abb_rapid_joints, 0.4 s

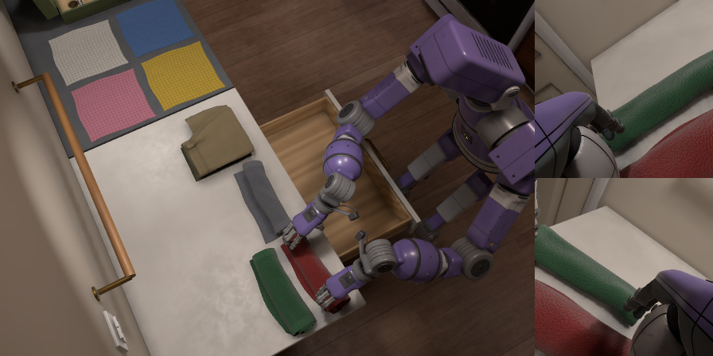R joints 73 7 -49 83 14 -82 46, 605 25 891, 2 4 -100, 100 5 2, 94, tips 15 -8 124, 21 102 126, 4 101 125, -13 103 122. L joints 62 26 -25 93 24 -82 27, 609 202 894, -1 -3 -100, -100 -5 1, 95, tips 15 8 124, 21 -102 125, 4 -102 125, -13 -103 122. Torso joints 436. Base. Camera 955 455 2415, -20 -39 -90, -89 46 0
T_ROB_R: MoveAbsJ [73.1,6.5,-48.7,83.0,14.1,-82.1,45.5], vmax, fine, tool0;
T_ROB_R: g_MoveTo 94.4;
T_ROB_R: Set_thumb [14.7,-7.8,124.3];
T_ROB_R: Set_index [21.0,101.8,125.5];
T_ROB_R: Set_middle [4.3,101.3,125.0];
T_ROB_R: Set_ring [-12.9,102.6,122.0];
T_ROB_L: MoveAbsJ [62.1,26.1,-24.7,92.7,23.6,-82.2,27.0], vmax, fine, tool0;
T_ROB_L: g_MoveTo 95.0;
T_ROB_L: Set_thumb [14.8,8.0,124.3];
T_ROB_L: Set_index [21.1,-102.0,125.5];
T_ROB_L: Set_middle [4.2,-101.9,125.3];
T_ROB_L: Set_ring [-12.6,-102.5,121.8];
Set_torso [436.1];
Set_base [0.0,0.0,0.0];

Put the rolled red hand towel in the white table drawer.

T_ROB_R: MoveAbsJ [74.8,1.4,-49.4,67.1,14.9,-74.3,43.7], vmax, fine, tool0;
T_ROB_R: Set_thumb [14.7,-7.8,124.5];
T_ROB_R: Set_index [20.9,101.9,125.7];
T_ROB_R: Set_middle [4.4,101.5,125.0];
T_ROB_R: Set_ring [-12.8,102.7,121.9];
T_ROB_L: MoveAbsJ [59.7,24.7,-25.6,86.5,22.2,-75.5,25.8], vmax, fine, tool0;
T_ROB_L: g_MoveTo 94.7;
T_ROB_L: Set_thumb [14.8,8.0,124.5];
T_ROB_L: Set_index [21.0,-101.2,125.6];
T_ROB_L: Set_middle [4.2,-102.1,125.3];
T_ROB_L: Set_ring [-12.6,-102.7,121.8];
Set_base [-0.1,0.1,0.0];
